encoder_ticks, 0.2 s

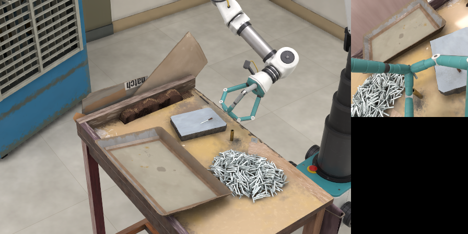R joints 68 40 -121 120 -20 -87 -90, 593 -105 94, 92 -4 -38, -35 -45 -82, 1, tips 0 -5 166, 8 4 167, -6 2 167. Torso joints 379. Camera 1634 911 1225, -50 -61 -62, -77 64 1
2821,2506,671,3416,1824,1054,1021,1,0,-5,166,8,4,167,-6,2,167,379

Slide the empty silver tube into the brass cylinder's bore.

2785,2439,645,3330,1710,989,1071,0,0,-2,164,4,2,165,-2,1,165,379
